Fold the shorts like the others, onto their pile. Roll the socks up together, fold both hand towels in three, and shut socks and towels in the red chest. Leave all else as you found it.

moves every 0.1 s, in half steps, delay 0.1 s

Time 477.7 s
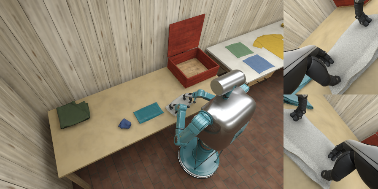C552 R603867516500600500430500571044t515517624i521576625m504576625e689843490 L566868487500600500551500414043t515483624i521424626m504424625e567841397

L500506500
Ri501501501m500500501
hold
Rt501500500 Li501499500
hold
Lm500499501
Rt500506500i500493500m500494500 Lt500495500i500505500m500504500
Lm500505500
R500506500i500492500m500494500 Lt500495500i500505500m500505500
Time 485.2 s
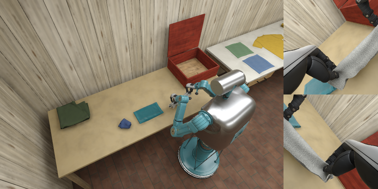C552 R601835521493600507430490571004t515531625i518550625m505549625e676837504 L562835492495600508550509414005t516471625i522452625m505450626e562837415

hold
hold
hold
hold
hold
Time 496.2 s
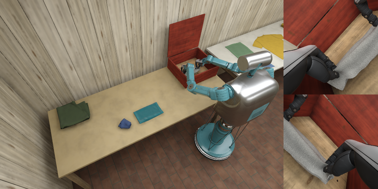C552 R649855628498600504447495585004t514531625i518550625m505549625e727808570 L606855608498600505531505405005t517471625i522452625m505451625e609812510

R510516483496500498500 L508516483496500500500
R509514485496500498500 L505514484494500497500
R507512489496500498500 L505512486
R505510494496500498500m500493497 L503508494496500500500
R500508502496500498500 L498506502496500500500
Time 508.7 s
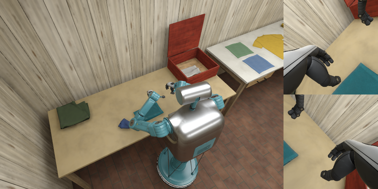C552 R551823514495599509446490584046t515516625i521577625m504577625e629815498 L506823492497600509532510406046t515484624i521423625m504423625e472817421

B496549500
B497544500
B497539501
B497534501
B498528500
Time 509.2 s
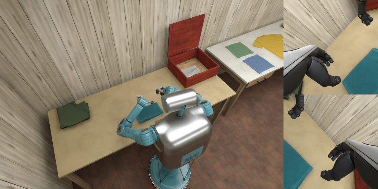C552 R528823501495599509446490584046t515516625i521577625m504577625e606815485 L483823479497600509532510406046t515484624i521423625m504423625e449817407

B499522500
B499516500
B499510500
B499505500
hold
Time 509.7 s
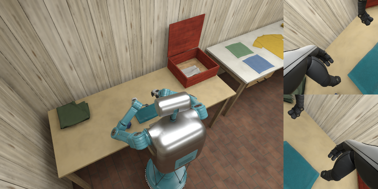C552 R518823495495599509446490584046t515516625i521577625m504577625e596815479 L473823473498600509532510406046t515484624i521423625m504423625e440817402

hold
hold
hold
R505508494t500502500i500498500m500498500 L507508495t500498500i500502500m500501500
R511518487t500505500i500497500m500499500 L515518489t500496500i500503500
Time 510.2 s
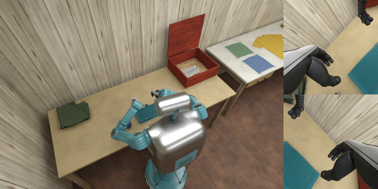C552 R518823495494599509446490584046t515516625i521577625m504577625e596815479 L473823473497600509532510406046t515484624i521423625m504423625e439817401

R518528482502500500500t500501500i500499500m500499500 L524528482502500500500t500499500i500501500
R520536478502500502500 L526536478t500495500i500503500m500502500
R520542476 L528542478502500502500t500501500i500499500m500501500
R520544476502498500500 L528544478i500499500
R520544478502498500500 L526546480502498500500i500499500
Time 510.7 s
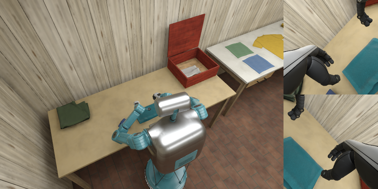C552 R522831490494599510446488583043t515518625i521576625m504576625e603819475 L479831468497599510532511406039t515480624i521426625m504425625e442822397

R520546480502500502500 L524546480504498500500
R518548482 L522546482
R514546483 L520548484
R511546485502500502500 L517550487502500500500
R511548487 L515548489e504512474
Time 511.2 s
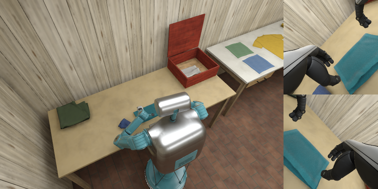C552 R527843485493599511446487583043t515518625i521576625m504576625e612824468 L485843463496599512533513406042t515482624i521424625m504425625e445828389

R511550489502498500500 L513548489502500502500e502510476
R509550493502498500500 L509550491502500502500
R507550495502500502500e520504484 L507550495502500500500
R504550496502500502500e515504485 L504550496502500500500
R502548498e511506485 L502548498
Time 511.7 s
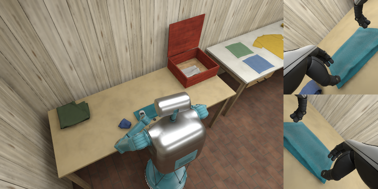C552 R529856482491599513445484582043t515518625i521576625m504576625e619826462 L488856461495599514533515407042t515482624i521424625m504425625e446832382

R500546498e507506485 L502546498
R500538500 L500538500502498500500
R500528500 L500528500
R500514500 L500514500500500500500
hold
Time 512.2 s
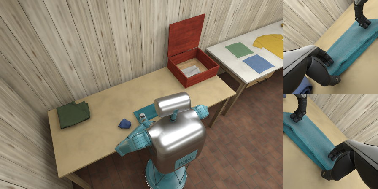C552 R529867482491599513445484582043t515518625i521576625m504576625e621828459 L488867461494599516533517407042t515482624i521424625m504425625e448833378

hold
R500500500
hold
hold
L500500502
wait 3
R500502500
R500506500 L502504500
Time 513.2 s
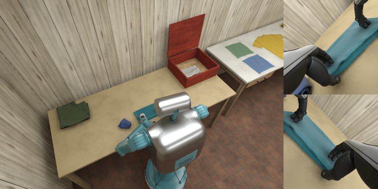C552 R529868482491599513445484582043t515518625i521576625m504576625e621828458 L488868461494599515533516407042t515482624i521424625m504425625e448833378

R500510502 L500508502
R498510502 L500510502
L500510502m500499500
L500506500
R500506500t501501500m500500501
Lm501499501
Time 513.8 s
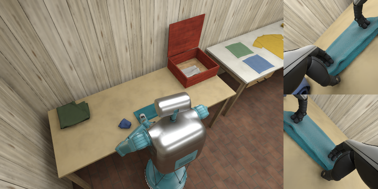C552 R529869482491599513445484582043t514517624i521576625m504576625e621828458 L488869461495599516533516407042t515482624i521425625m504425625e448833378

R500504500
Ri501500500
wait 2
R498506504t501505500i500495500m500494500 L498504504t500496500i500505500m500505500
R495508506 L497504506
R495508506i500495500m500494500 L497506508t500496500i500505500m499505500
R497508506t500505500i500495500m500494500 L497504506t500496500i500505500m499505500
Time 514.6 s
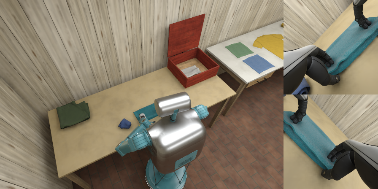C552 R529869483491599513445484582037t515520624i521572625m504571626e621828458 L488869462494599516533517407036t515479624i521428625m505428625e448833378

R497508506i500495500m500494500 L497504506i500505500m500505500
R497508506502500500500t500505500i500495500m500494499 L497506506500500500500t500496500i500505500m500505500
R497508506504500500500t500505500i500495500m500494499 L497504506502500500500t500496500i500505500m500505500
R498508504504500502500t500505500i500495500m500494500 L498504504504500500500t500496500i500505500m500505500
R498508504504500502500t500505500i500495500m500495500 L498506504506500503500t500496500i500505500m500505500
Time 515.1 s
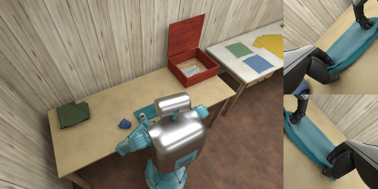C552 R528869484490598516445481582024t515525625i521565625m504564625e620828459 L488869464494598517533518407024t515474624i521435625m504435625e448833379

R499508506506500503500t500506500i500495500m500495500 L500506504506500503500t500496500i500506500m500505500
R500508504506500505500t500506500i500495500m500494500 L500504504506500503500t500496500i500506500m500505500
R500508504506500505500t500506500i500495500m500495500 L498504504506500503500t500495500i500506500m500505500
R497506506504502502500t500506500i500494500m500494500 L497506506504500502500t499495500i500507500m500505500
R497506506504502500500t500507500i500494500m500494500 L498506504504500500500t499494500i500507500m500505500
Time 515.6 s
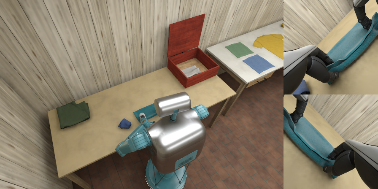C552 R527869485486597521446475581011t516532625i521558626m504557626e621829457 L487869465492597523533525409013t516470625i521443626m504442625e448834378

R500506504502500500500t499508499i500493499m500494499 L500504504502500500500t499493500i500508499m500506500
Rt499503499i500492499m500493499 L500506502t500497499i500508498m500506500
Rt499506499i500494499m500497499 Li500505498m500507499
Rt500514496i499493497m500495497 Lt500490497i500506498m500503498
Rt501522493i498489495m500493496 Lt500482496i499509497m501504498
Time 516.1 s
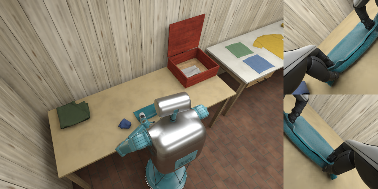C552 R526868486485596522447473580007t516531626i522553626m504553627e620829457 L487868466491596525532527409009t516472626i521449626m504447626e448834378

Rt501527491i498486494m501491496 Lt501475493i499512495m501505497
Lt502473492i498514494m501507497
hold
Lt502476492
Li502516494
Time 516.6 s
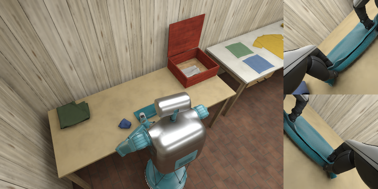C552 R526868486485596522447473580004t516534626i520553626m504554626e621829457 L487868466491596525532527409005t514468625i517448626m504448626e448834378

Lm500506497
R502504502 L498504500
R502500502 L498498500
R502492504 L498490502
R499482506 L498482504
R499474506 L497472506498500500500
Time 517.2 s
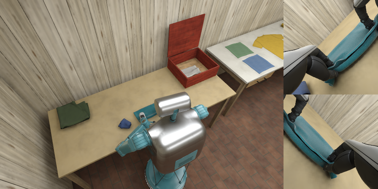C552 R526867486485597522447474580004t516534626i520553626m504553626e621829457 L487867466491597525532526409004t516468625i520449626m504448625e448834378

R497468506498502498500 L495466508
R495462510 L493460511e488488523
R493458513498500500500 L493458513498502500500e488488525
R493458515 L491458515e492488525
R493458515498500498500 L491458515498500500500e494488526
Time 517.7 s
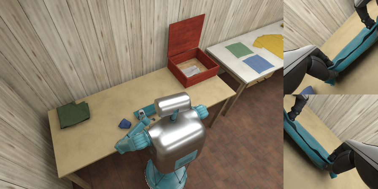C552 R525858488486597521447475581004t516535626i520553626m505553626e618827461 L485858468492597523532525409004t516468625i520449626m504448625e446831383

R491458515498500498500 L491460515
R489458515e482484526 L489460515498500500500
R491460515498500500500 L489458513498500500500
R491460513498500498500 L491458511498500498500
R493458509498500498500 L493458509
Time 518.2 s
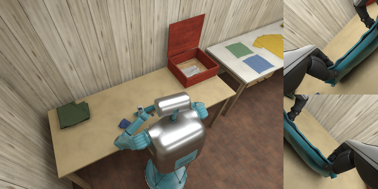C552 R523847493487597519447477581004t516535626i520553626m505553626e614824467 L483847472492597522532523408004t516468625i520449626m504449625e445828389

R493458505 L493458505498500500500
R494458503 L494458503
R494458501 L492460501
R494458501 L490458501
R492458501 L490458501
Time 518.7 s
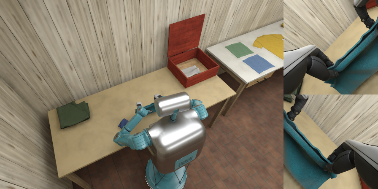C552 R522837494488598518447478582004t516534626i520553626m505553626e608821472 L481837474493598521532522408004t516468625i520449626m504449625e444825395

R490458501498500500500 L490458501498500500500
R490458499 L488458499e488480521
R488458499 L488458499e486478519
R488458499 L488458499
R486458499 L488458497
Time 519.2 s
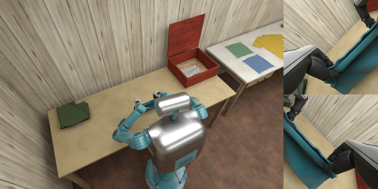C552 R519825494488598518446479582004t516534626i520553626m505553626e601818476 L478824474493598520532521408004t516468625i520449626m504449625e442820400

R486458497 L486458497
R484458495e464476519 L484458497
R484458495500500498500 L484458495
R484458495 L484458495
R484456495 L484458495498500500500
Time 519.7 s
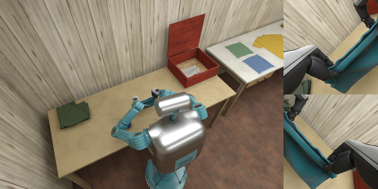C552 R515813493489598518446479582004t516534626i520553626m505553626e592813481 L474813473493598520532521408004t516468625i520449626m504449625e440815405

R484458495 L484458495e481466512
R486462495e471468513 L484462495e471458507
R486468495498500500500e480466516 L486468495e474462504
R488474497e485468515 L488474495e480470502
R492480497e489472513 L492480497e484476501
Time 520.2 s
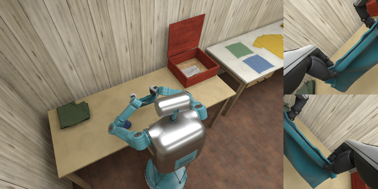C552 R511803492489598517446479582004t516534626i520553626m505553626e583805485 L470803472493598519532520408004t516468625i520449626m504449625e435807407

R494486497e495478512 L494484497e486480499
R496492498e497486506 L496490498e490486497
hold
R500498500 L500500500
hold
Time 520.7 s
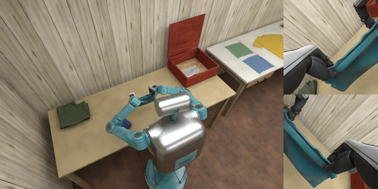C552 R509799491489598517446480582004t516534626i520553626m505553626e582800487 L469799471493598519532520408004t516468625i520449626m504449625e432802407

hold
hold
B500499500
B500496500
B501491500
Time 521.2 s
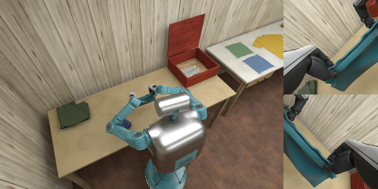C552 R509799491489598517446480582004t516534626i520553626m505553626e582800487 L469799471493598519532520408004t516468625i520449626m504449625e432802408

B501485500
B502478500
B502472500
B502467500
B503462499
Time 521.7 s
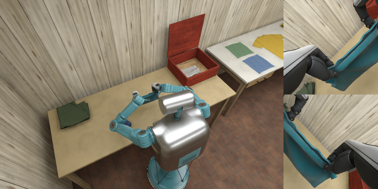C552 R518799496489598517446480582004t516534626i520553626m505553626e590800492 L477799476493598519532520408004t516468625i520449626m504449625e440802412

R502500500 B503457499
B504452500
B504448500
B504444500
B504440500
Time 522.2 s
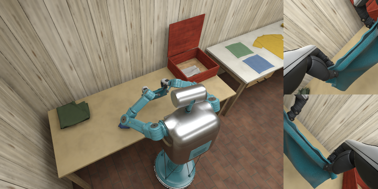C552 R539799508489598517446480582004t516534626i520553626m505553626e612800504 L499799488493598519532520407004t516468625i520449626m504449625e462802425

B505437500
B505435499
B505432499
B505430499
B505429500
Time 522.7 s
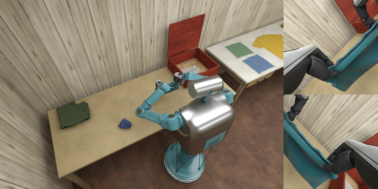C552 R570799526489598517447480582004t516534626i520553626m505553626e643800522 L530799506493598519532520407004t516468625i520449626m504449625e493802443

B505429500
B506429500
B506429499
B505430499
B505431500
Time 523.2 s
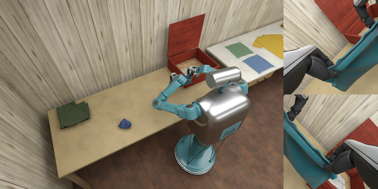C552 R602799544489598517447480582004t516534626i520553626m505553626e677800542 L561799524493598519532520407004t516468625i520449626m504449625e527802463

B505433500
B505435500
B505438499
B504442499
B504446500
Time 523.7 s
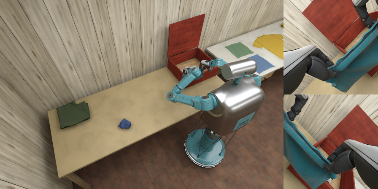C552 R638799565489598517447480582004t516534626i520553626m505553626e710800560 L597799545493598519532520407004t516468625i520449626m504449625e560802482

B504449500
B503454500
B503459500
B503464500
B502469499
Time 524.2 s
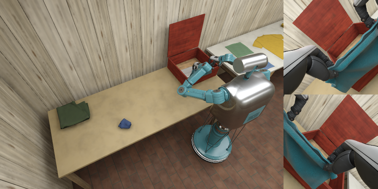C552 R661799579489598517447480582004t516534626i520553626m505553626e733800574 L621799559493598519532520407004t516468625i520449626m504449625e583802496

B502475499
B501481500
B501487500
B501493500
hold
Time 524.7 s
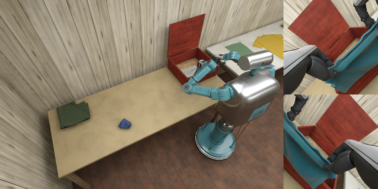C552 R673799585489598517447480582004t516534626i520553626m505553626e745800580 L632799565493598519531520407004t516468625i520449626m504449625e595802502

hold
hold
hold
hold
hold
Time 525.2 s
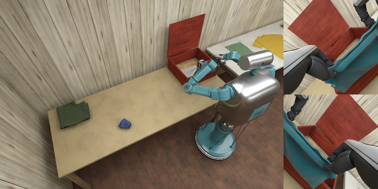C552 R673799585489598517447480582004t516534626i520553626m505553626e745800580 L632799566493598519531520407004t516468625i520449626m504449625e595802503

hold
hold
hold
hold
hold
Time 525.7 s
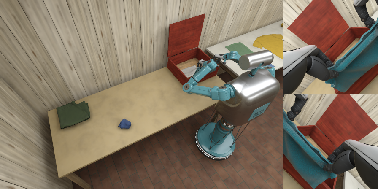C552 R673799585489598517447480582004t516534626i520553626m505553626e745800580 L632799566493598519531520407004t516468625i520449626m504449625e595802503

hold
hold
hold
R498498504 L498498504
R495498510e505486507 L495498510e490486497
R493496515e509480511 L491496515e486480497
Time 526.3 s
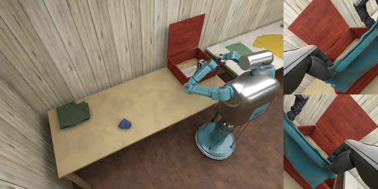C552 R673799586489598517447480582004t516534626i520553626m505553626e745800581 L632799566493598519531520407004t516468625i520449626m504449625e595802503

R490496519e507478511 L488496519e488482497
R486494523e507474511 L486496525e492488499
R484494527e509470513 L483494529502502500500
R481494532502502502500e507476511 L481494534
R481494538e498486504 L479496538
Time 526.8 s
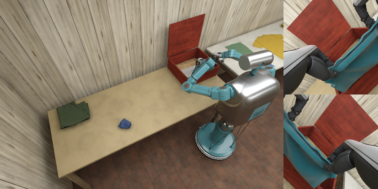C552 R670798591490598517447480582004t516534626i520553626m505553626e747793583 L629798572493598519531520407004t516468625i520449626m504449625e593798503

R478496540 L476496540
R476496540 L476496540502500500500
R478498540502500500500 L476498540
R479500538 L476500540502502500500
R479500538502502502500 L476498540
